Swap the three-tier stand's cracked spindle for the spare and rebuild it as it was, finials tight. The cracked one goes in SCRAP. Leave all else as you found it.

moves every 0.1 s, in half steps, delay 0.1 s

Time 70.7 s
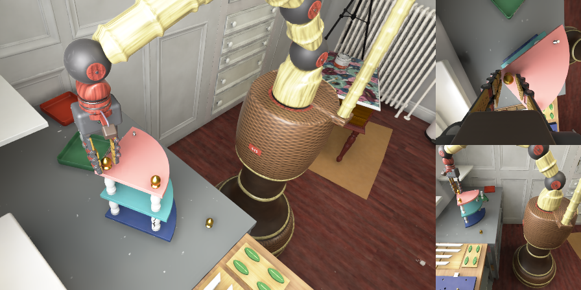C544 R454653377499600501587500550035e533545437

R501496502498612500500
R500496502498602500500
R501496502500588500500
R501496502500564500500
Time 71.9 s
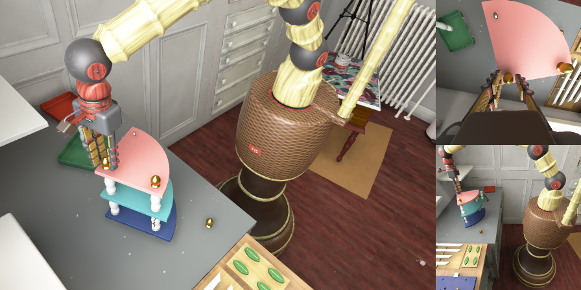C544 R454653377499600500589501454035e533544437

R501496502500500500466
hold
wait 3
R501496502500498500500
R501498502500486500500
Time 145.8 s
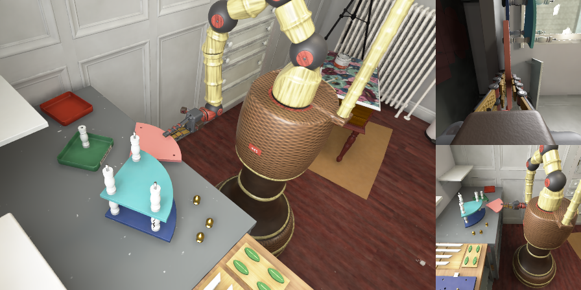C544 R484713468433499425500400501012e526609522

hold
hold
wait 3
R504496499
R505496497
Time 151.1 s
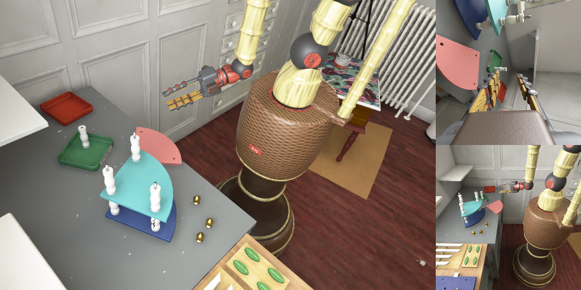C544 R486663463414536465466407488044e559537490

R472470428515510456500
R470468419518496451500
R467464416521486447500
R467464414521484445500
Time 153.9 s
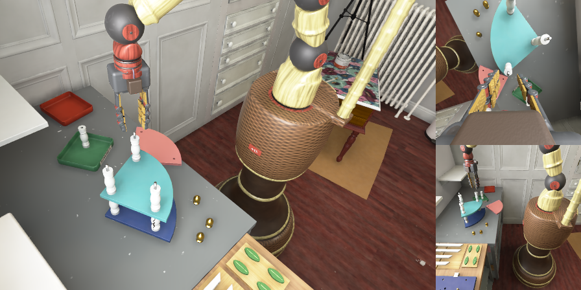C544 R465647410501600500414501449044e545527457

hold
hold
hold
R503498503
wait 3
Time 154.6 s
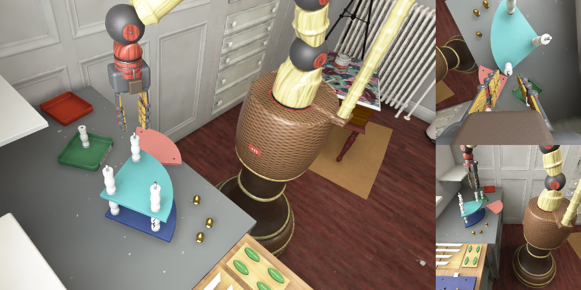C544 R465648410500600500414500449044e545527457

R504504501
R504516501
R503536503
R503552503
R502562500
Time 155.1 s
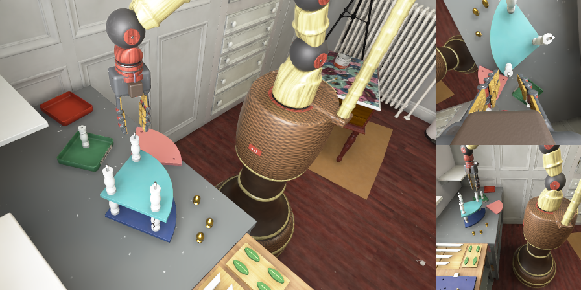C544 R465651410500600500414500449044e544528456

R502564500
R502554500
R503544503
R504528501
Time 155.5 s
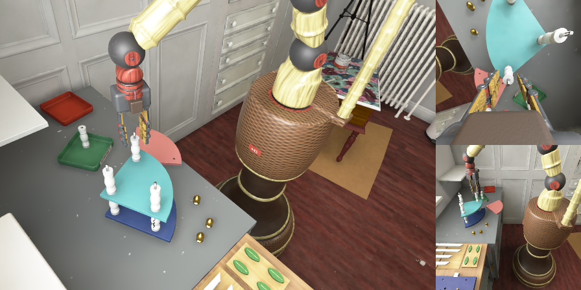C544 R465664410501600500414501449044e539533454

R502516500
R500506500
hold
hold
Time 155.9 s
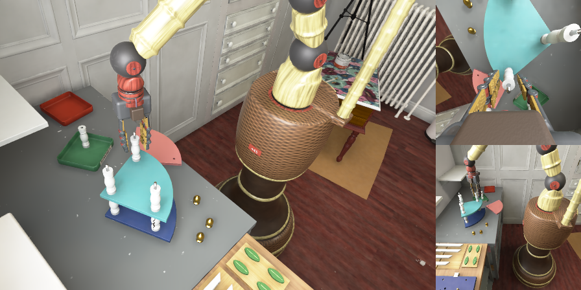C544 R465669410501600500414501449044e537535453

hold
hold
hold
R502494500
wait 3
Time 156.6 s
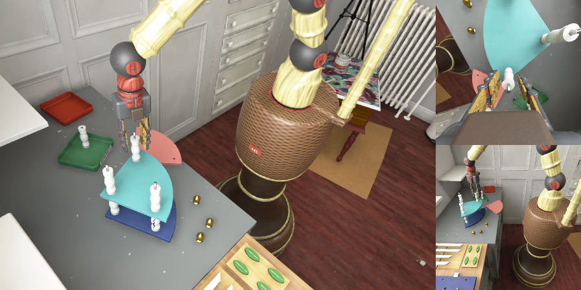C544 R465669410500600500414500449044e537535453

R502498500500500500460
R502498500500500500460
R502496500500500500460
hold
R502496500500500500460
R504498501500500500465
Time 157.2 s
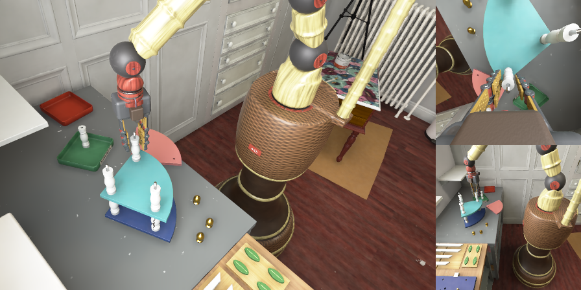C544 R465669410501600500414501449031e537535453

hold
hold
hold
hold
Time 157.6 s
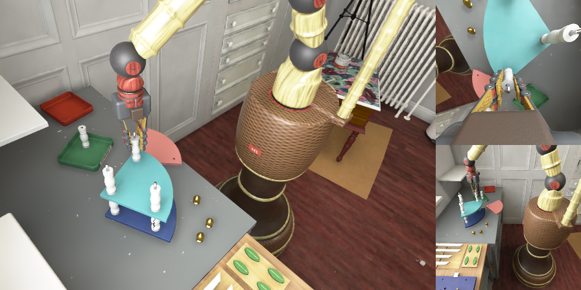C544 R465669410501600500414501449023e537535453

hold
hold
R502488500
R502474500
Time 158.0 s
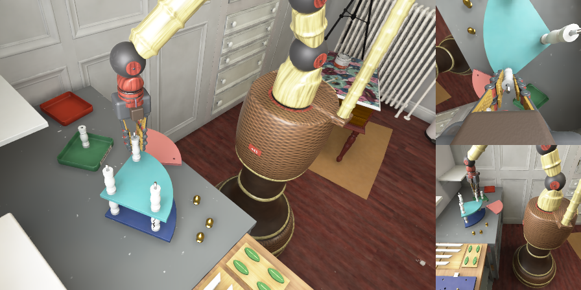C544 R465669410501600500414501449023e537535453

R502452500
R504434501
R504424501
R504422501
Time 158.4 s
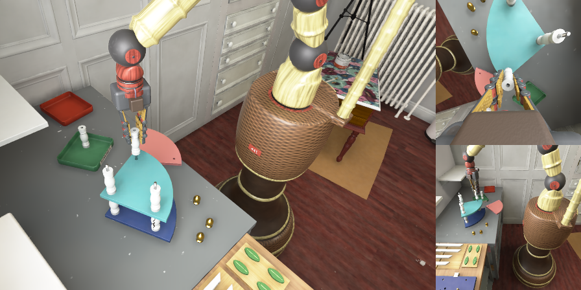C544 R465661410500600500414500449023e540531454

R502420500
R502420500
R501420502
R501422502
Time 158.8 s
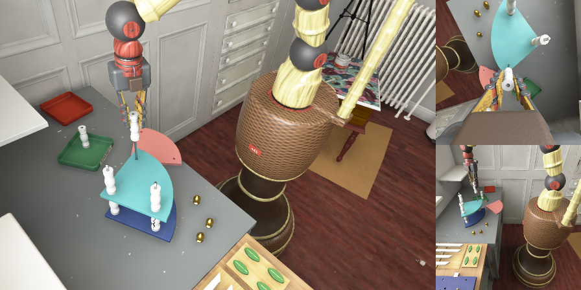C544 R465644410500600500414500449023e545526457

R504426501
R504434501
R509448504
R519464509
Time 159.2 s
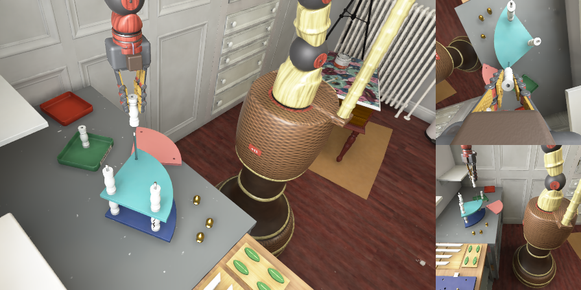C544 R465630410500600500414500449023e550522460

R533480516500498500500
R546494521
R552520525
R550544522
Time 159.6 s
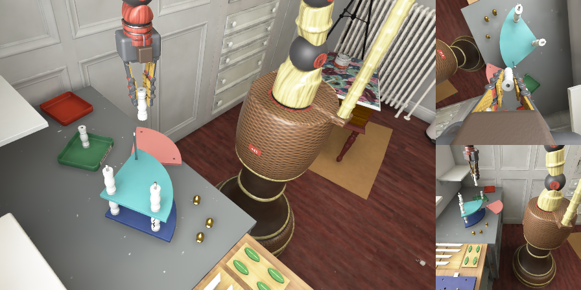C544 R472628413500600500414500449023e555519463

R545574519
R539594518
R535604517500498500500
R531604516
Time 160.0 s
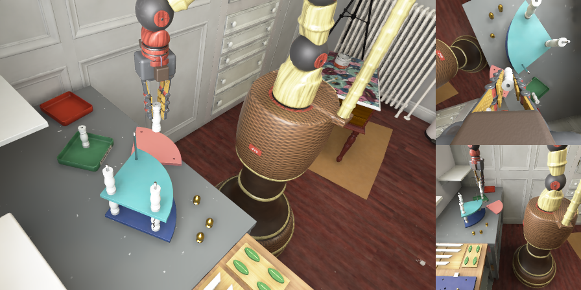C544 R480644417501600500414501449023e558519463

R532606514
R532608514
R532606514
R529606515
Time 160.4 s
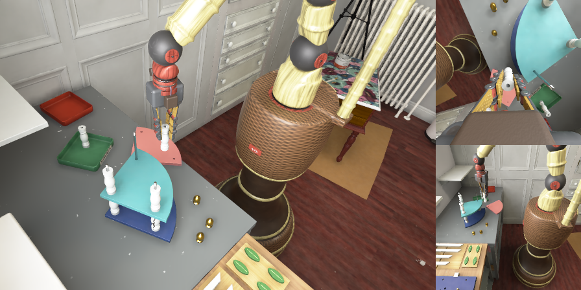C544 R486666419501600500415501448023e553524460

R529606515
R527606515498498500500
R522596511
R517586508
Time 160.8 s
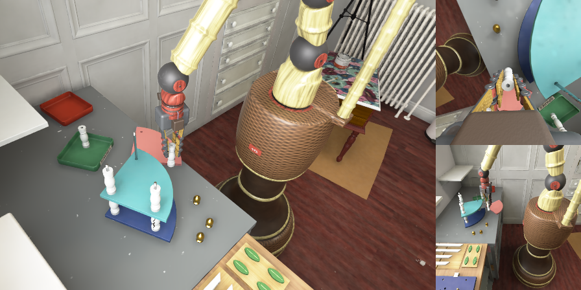C544 R492687422501600500415501447023e545532456

R509568504
R503552503
R500534502
R502520500
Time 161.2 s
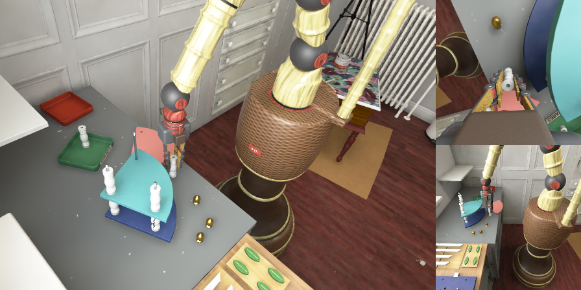C544 R493701423501600500415501447023e539540452

R502508500
hold
hold
R502500500500500500523
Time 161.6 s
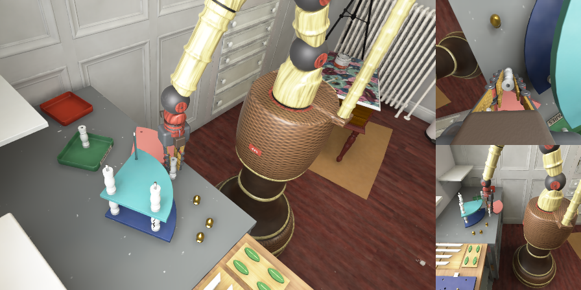C544 R493703423501600500415501447023e537542451

hold
hold
hold
R501498502
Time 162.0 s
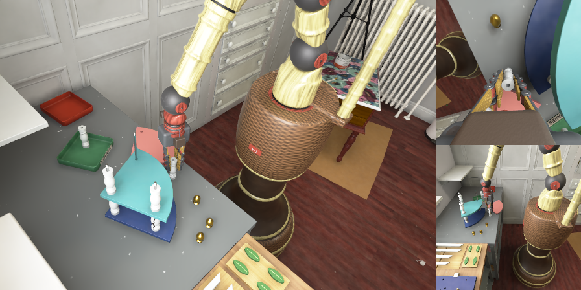C544 R493703423501600500415501447027e537542450

hold
hold
hold
hold
